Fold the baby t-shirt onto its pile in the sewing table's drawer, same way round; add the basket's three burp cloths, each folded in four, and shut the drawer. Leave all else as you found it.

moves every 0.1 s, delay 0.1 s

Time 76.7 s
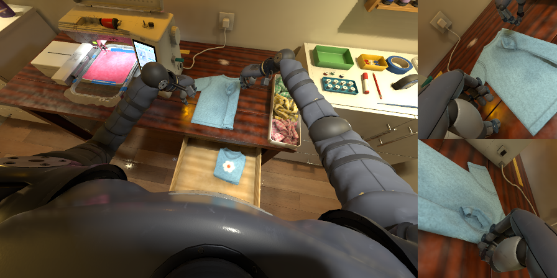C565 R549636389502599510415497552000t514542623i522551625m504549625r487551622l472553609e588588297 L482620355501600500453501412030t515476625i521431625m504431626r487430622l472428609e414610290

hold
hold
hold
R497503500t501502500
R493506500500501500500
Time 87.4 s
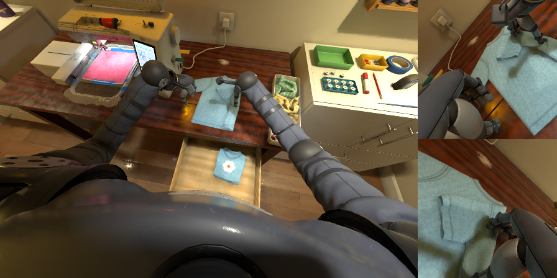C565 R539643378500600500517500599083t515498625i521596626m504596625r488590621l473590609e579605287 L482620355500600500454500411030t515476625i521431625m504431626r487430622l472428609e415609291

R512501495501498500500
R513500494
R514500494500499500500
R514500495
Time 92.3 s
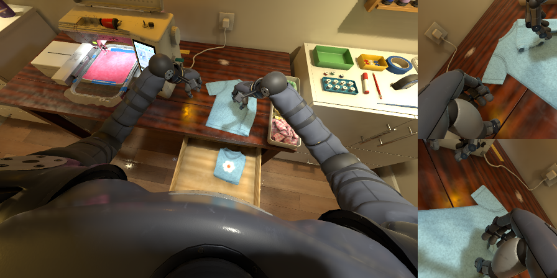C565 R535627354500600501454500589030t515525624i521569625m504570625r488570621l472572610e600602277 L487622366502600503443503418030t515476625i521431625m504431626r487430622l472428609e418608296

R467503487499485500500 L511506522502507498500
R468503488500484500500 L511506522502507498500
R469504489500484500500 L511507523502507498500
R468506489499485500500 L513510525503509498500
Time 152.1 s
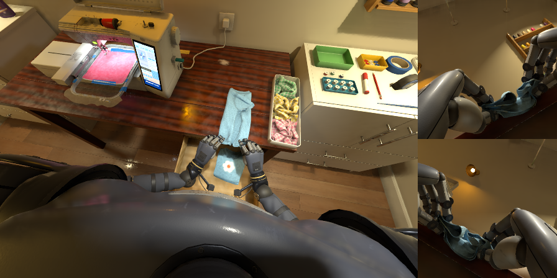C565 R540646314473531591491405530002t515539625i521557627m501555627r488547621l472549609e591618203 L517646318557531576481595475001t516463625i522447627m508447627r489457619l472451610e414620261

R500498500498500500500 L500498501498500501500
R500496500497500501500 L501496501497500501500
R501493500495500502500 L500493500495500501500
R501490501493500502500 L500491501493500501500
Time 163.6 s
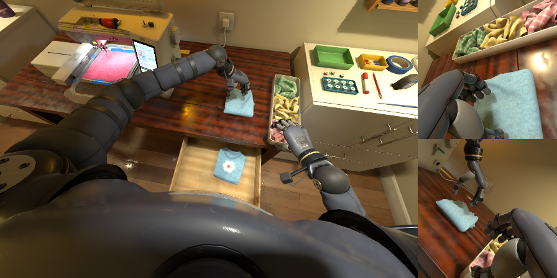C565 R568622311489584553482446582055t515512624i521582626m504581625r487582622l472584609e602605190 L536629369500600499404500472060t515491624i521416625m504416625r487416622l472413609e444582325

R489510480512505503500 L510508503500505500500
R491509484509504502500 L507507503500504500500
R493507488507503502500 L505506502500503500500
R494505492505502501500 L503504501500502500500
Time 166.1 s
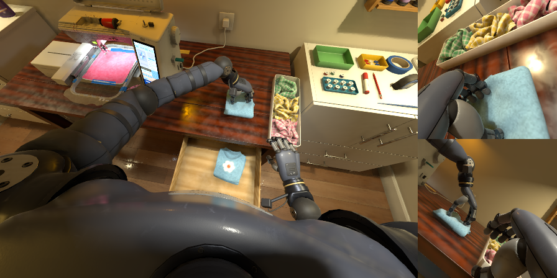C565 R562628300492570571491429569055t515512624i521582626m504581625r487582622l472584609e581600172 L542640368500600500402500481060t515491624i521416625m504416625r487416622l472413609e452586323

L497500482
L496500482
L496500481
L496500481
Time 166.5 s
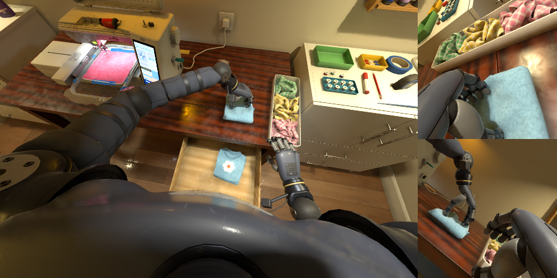C565 R562628300492570571491429569055t515512624i521582626m504581625r487582622l472584609e581600172 L541640360500600500402500481060t515491624i521416625m504416625r487416622l472413609e446588322

L497501481500499500500
L497500484
L497500487
L498500490
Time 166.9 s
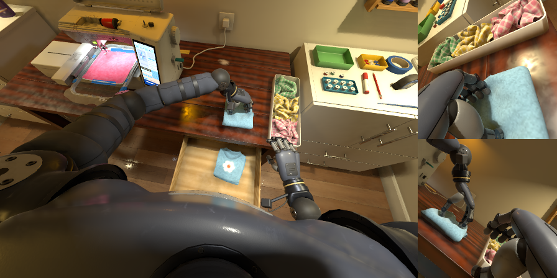C565 R562628300492570571491429569055t515512624i521582626m504581625r487582622l472584609e581600172 L539640353500600500402500480060t515491624i521416625m504416625r487416622l472413609e442590321

L499500493
hold
L500500499
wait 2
R498501498501501501500 L500500498
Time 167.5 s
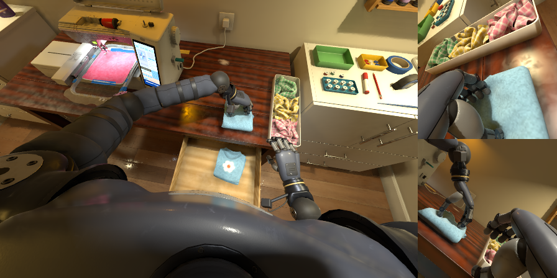C565 R562628300492570571491429569055t515512624i521582626m504581625r487582622l472584609e581600172 L539640350500600500402500480060t515491624i521416625m504416625r487416622l472413609e440590320

R495503496503502501500 L499500495
R491505493504502500500 L498500492
R489506491504503500500 L498500490
R486509490505504500500 L497500488
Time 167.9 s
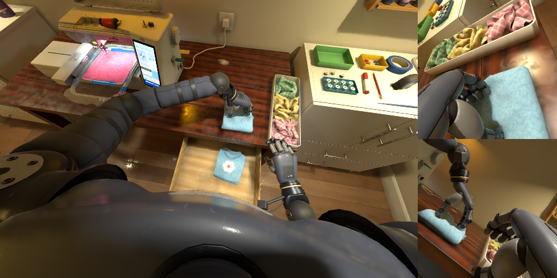C565 R560629299493567574493426567055t515512624i521582626m504581625r487582622l472584609e576600170 L538640348500600500402500480060t515491624i521416625m504416625r487416622l472413609e439591320

R483510490507505500500 L497500486
R481510490507505500500 L497501484
R481510491507505500500 L497501484
R481511493507505500500 L497500485
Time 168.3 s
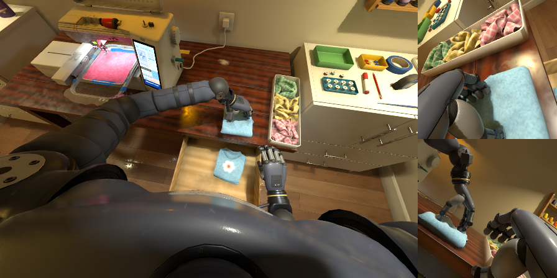C565 R553633294498560580498420560055t515512624i521582626m504581625r487582622l472584609e562598167 L537640342500600500402500480060t515491624i521416625m504416625r487416622l472413609e436592318

R480510495507505500500 L497500485
R479509496506506500500e475502505 L497500485e495500498
R479510497506506500500e481503507 L497500486
R479510498506505500500e486506508 L498500487
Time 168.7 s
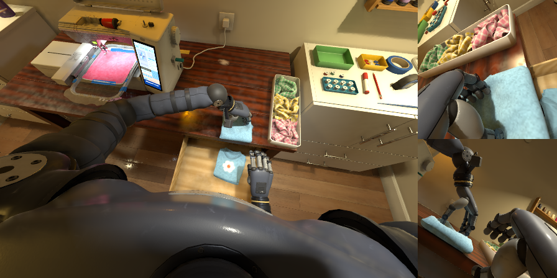C565 R545637292506551586503414551055t515512624i521582626m504581625r487582622l472584609e549598168 L536640335500600500402500480060t515491624i521416625m504416625r487416622l472413609e434593317

R480509499505505500500e489507509 L498500486
R482507500504505499500e493507508 L498500488
R485505500504504499500e497508508 L498500491
R489505500503502500500e499507506 L499500493
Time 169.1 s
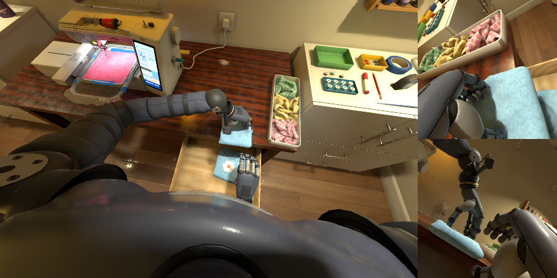C565 R536640291514544589506410543055t515512624i521582626m504581625r487582622l472584609e544601172 L535640330500600500402500480060t515491624i521416625m504416625r487416622l472413609e432594316

R492503501502501500500e499505505 L500500496
R496501501e500502503 L500500498
Re501501501
R500500500
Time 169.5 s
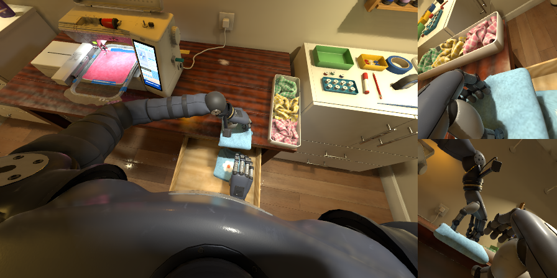C565 R532642291516541590507409540055t515512624i521582626m504581625r487582622l472584609e543603174 L535640327500600500402500480060t515491624i521416625m504416625r487416622l472413609e431595315

L500500500
R500500500
R499502503
R498503507502500500500e504509508
R497504512503501499500e509515513
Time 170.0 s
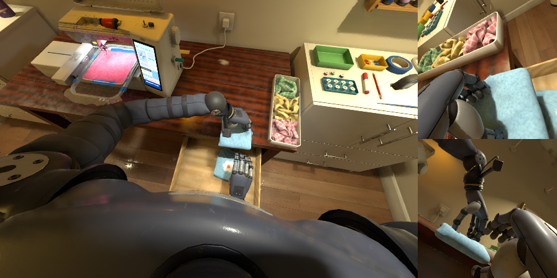C565 R532642292516540590507408540055t515512624i521582626m504581625r487582622l472584609e544604174 L535640327500600500402500480060t515491624i521416625m504416625r487416622l472413609e431595315

R496506515503500499500e511518517
R497506520505500499500e511520522
R498505524505500499500e511521526
R500503526503500499500e511519525
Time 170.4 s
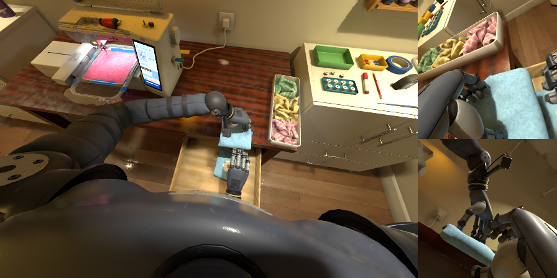C565 R531644300517534593506406533055t515512624i521582626m504581625r487582622l472584609e548611182 L535640328500600500402500480060t515491624i521416625m504416625r487416622l472413609e431595315

R503502525502500500500
R504501522
R503501518
R502500513
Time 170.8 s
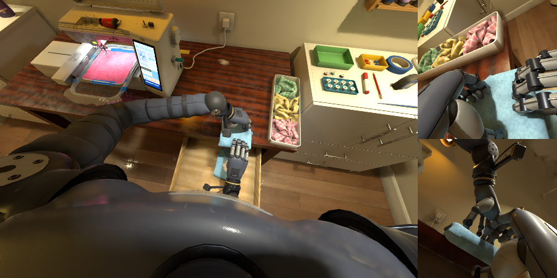C565 R532645311517531594506405530055t515512624i521582626m504581625r487582622l472584609e550618192 L535640327500600500402500480060t515491624i521416625m504416625r487416622l472413609e431595315

R502499509
R501500505
hold
R500500500
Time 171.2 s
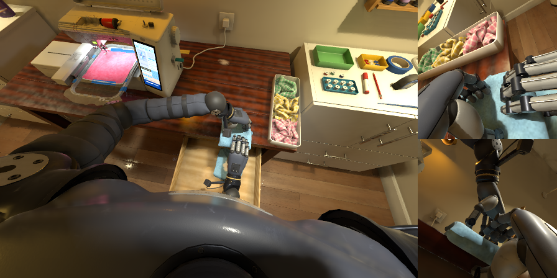C565 R532645314517531594506405531055t515512624i521582626m504581625r487582622l472584609e550620195 L535640327500600500402500480060t515491624i521416625m504416625r487416622l472413609e431595315

hold
Rt500505500i500496500m500496500r500496500l500495500
Ri500495500m500495500r500495500l500494500
Rt500505500i500495500m500495500r500495500l500494500
Rt500504500i500495500m500495500r500495500l500494500
Rt500504500i500495500m500495500r500495500l500494500
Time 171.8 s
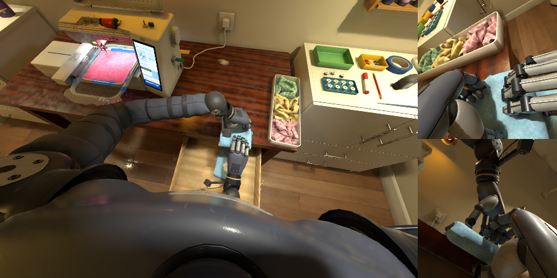C565 R532645314517531594506405531045t515516624i521577626m504577625r487578622l472578609e550620195 L535640327500600500402500480060t515491624i521416625m504416625r487416622l472413609e431595315

Rt500504500i500494500m500495500r500495500l500494500
Rt500504500i500494500m500495500r500495500l500495500
Rt500504500i500494500m500495500r500495500l500495500
Rt500504500i500494500m500495500r500495500l500495500
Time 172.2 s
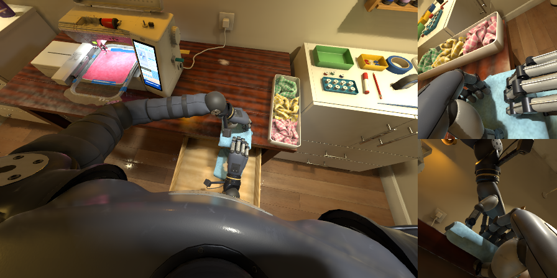C565 R532645314517531594506405531034t515521624i521570626m504570625r487571622l472571609e550620195 L535640327500600500402500480060t515491624i521416625m504416625r487416622l472413609e431595315

Rt500504500i500494500m500495500r500495500l500495500
Rt500505500i500494500m500495500r500495500l500495500
Rt500505500i500494500m500495500r500495500l500495500
Rt500505500i500494500m500495500r500494500l500495500
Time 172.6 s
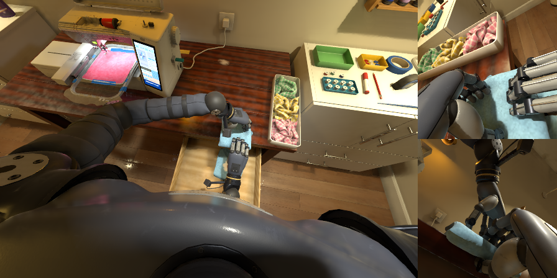C565 R532645314517531594506405531023t515526624i521563626m504564626r487565622l472565609e550620195 L535640327500600500402500480060t515491624i521416625m504416625r487416622l472413609e431595315

Rt500505500i500493500m500494500r500494500l500495500
Rt500505500i500493500m500494500r500494500l500495500
Rt500505500i500492499m500494500r500494500l500495500
Rt500506500i500492499m500494500r500494500l500495500
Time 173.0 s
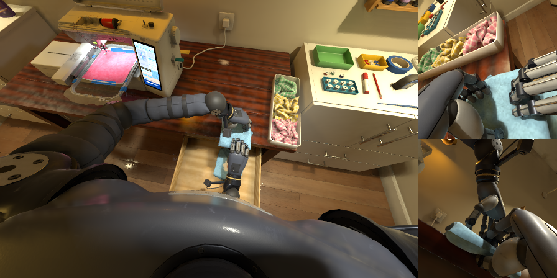C565 R532645314517531594506405531010t515532625i521556626m504557626r487558622l472558609e550620195 L535640327500600500402500480060t515491624i521416625m504416625r487416622l472413609e431595315

Rt500506500i500492498m500494500r500494499l500495500
Rt500508499m500494499r500494499l500495500
Rt500506498m500498498r500494500l500495500
Rt501520493i498487495m500494497
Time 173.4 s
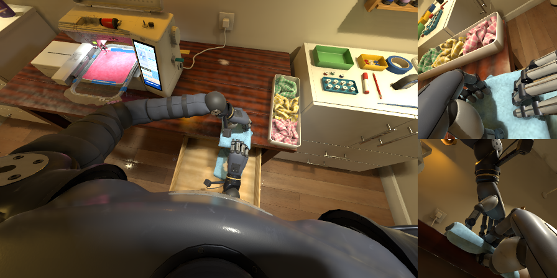C565 R532645314517531594506405531004t515533626i522553626m504552627r487551622l472552609e550620195 L535640327500600500402500480060t515491624i521416625m504416625r487416622l472413609e431595315

Rt503534486i497480491m500491495
Rt505542479i496474488m501488494
hold
hold
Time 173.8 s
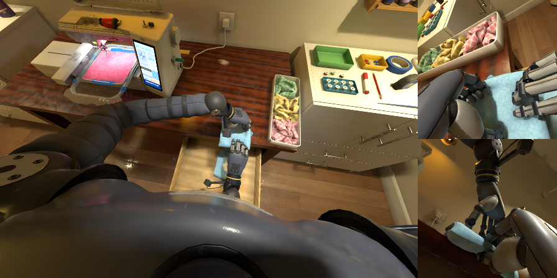C565 R532645314517531594506405531002t516536625i522553627m505552626r487548623l472549609e550620195 L535640327500600500402500480060t515491624i521416625m504416625r487416622l472413609e431595315

hold
hold
hold
L500494500
L499487501
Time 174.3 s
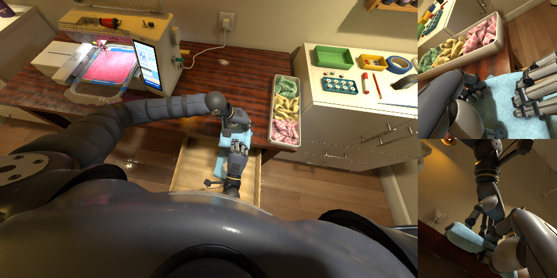C565 R532645314517531594506405530002t516536625i522553626m508552626r487548623l472549609e550620195 L535640327500600500402500480060t515491624i521416625m504416625r487416622l472413609e431595315

L497480502
L493476503
L481478504
L467483505
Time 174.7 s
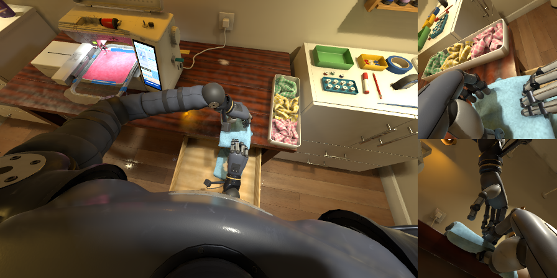C565 R532645314517531594506405530002t516536625i522553626m508552626r487548622l472549609e550620195 L532631329500600500402500480060t515491624i521416625m504416625r487416622l472413609e430591317

L459489506500501500500
L458493506
L459497506
L458499505
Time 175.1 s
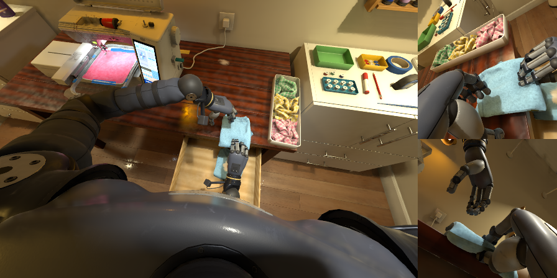C565 R532645314517531594506405530002t516536625i522553626m508552626r487548622l472549609e550620195 L514626331501600501402501481060t515491624i521416625m504416625r487416622l472413609e414586314

L457501503
L458502500
L459505497
L459508494
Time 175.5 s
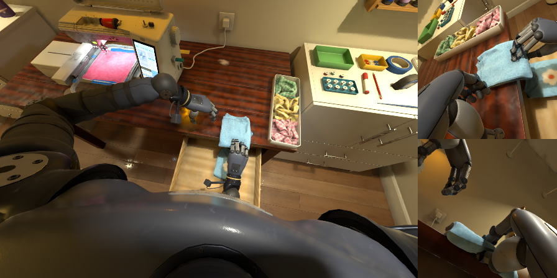C565 R532645314517531594506405531002t516536625i522553626m508552626r487548622l472549609e550620195 L495627331500600500402501481060t515491624i521416625m504416625r487416622l472413609e398580305

L459510492e469480474
L461511490
L467512490
L474511491
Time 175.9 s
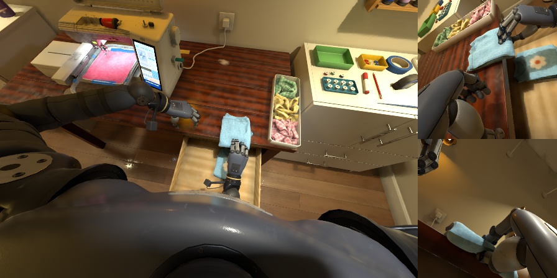C565 R532645314517531594506405530002t516536625i522553626m508552626r487548622l472549609e550620195 L478631327500600500402500481060t515491624i521416625m504416625r487416622l472413609e384572293

L481509493
L487506496
L493503498
hold
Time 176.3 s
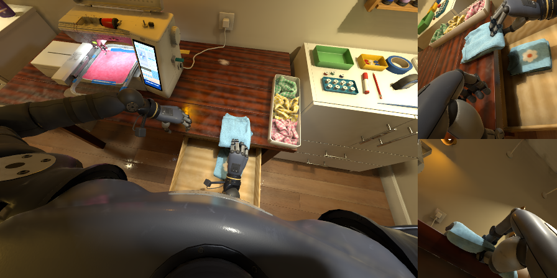C565 R532645314517531594506405531002t516536625i522553626m508552626r487548622l472549609e550620195 L470635325500600500402500481060t515491624i521416625m504416625r487416622l472413609e378567286

hold
hold
R501497500497498500500
R501492501495496500500
R501487502494494500500
